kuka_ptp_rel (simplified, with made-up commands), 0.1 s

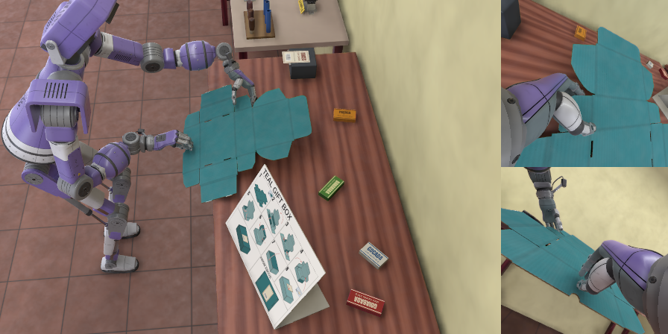R joints 18 13 -51 100 -87 -52 94, 424 -1 768, 74 0 -67, 67 0 74, 9, tips 15 34 124, 21 58 125, 4 58 125, -12 59 122. L joints 73 14 -7 44 61 -72 16, 653 136 845, -21 -82 -53, -93 -1 38, 50, tips 15 -14 124, 21 -79 125, 4 -79 125, -12 -80 122. Torso joints 426. Base. Camera 593 -1410 2399, 3 62 -79, 100 -8 -2

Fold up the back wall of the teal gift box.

R: GRIP(9.4)
L: PTP_REL {A1 -0.05, A2 -0.03, A3 -0.03, A4 0.24, A5 -0.06, A6 -0.06, A7 0.21}
L: GRIP(49.3)
